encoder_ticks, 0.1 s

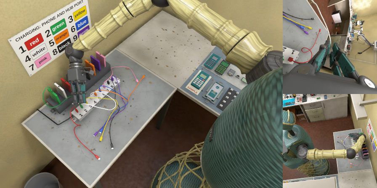R joints 96 31 49 78 -5 -65 -4, 765 -68 219, -41 76 -50, 13 60 79, 11. Torso joints 807. Camera 382 350 1117, 11 -52 -84, -94 -32 7
3145,2404,2606,2931,1993,1306,2007,11,807

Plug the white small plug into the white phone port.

3145,2424,2598,2930,2067,1351,2109,6,807
